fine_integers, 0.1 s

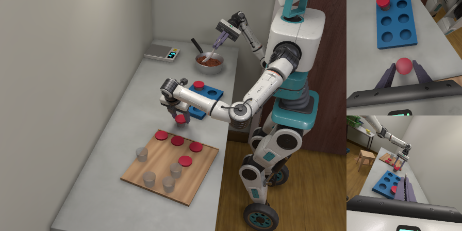R 414 -39 225, 18 95 -24, 91 -7 40, 3. L 436 381 51, -5 -42 -90, -99 12 0, 60. Base. Camera -12 1566 1091, 30 -72 -63, -92 -39 1
41423,-3923,22451,-13021,-16520,-14643,338,43612,38058,5110,18460,-20834,4143,6040,0,0,0

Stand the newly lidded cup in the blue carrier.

41423,-3925,22446,-13021,-16521,-14644,0,43594,38060,5118,18464,-20840,4132,5313,-1,-2,0
